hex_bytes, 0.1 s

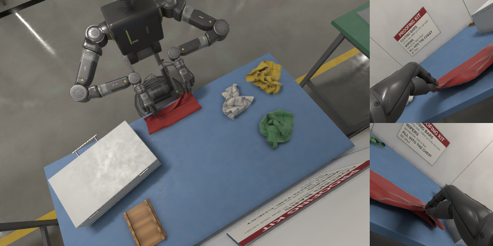R -246 1102 523, 23 87 -44, 40 -50 -77, 0, tips 15 40 126, 23 49 125, 8 50 127, -10 43 56, -22 42 51. L -50 1086 658, 21 89 -40, -43 45 78, 0, tips 15 -41 126, 26 -47 125, 7 -50 127, -10 -43 56, -22 -42 51. Base. Camera 2019, -6 92 38, 100 6 0

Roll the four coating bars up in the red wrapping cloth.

8007C28277E17FB7FCFFF80080080080080080080080080080080080080080080080085F83C82F8087FBFE7800800800800800800800800800800800800800800800800800800
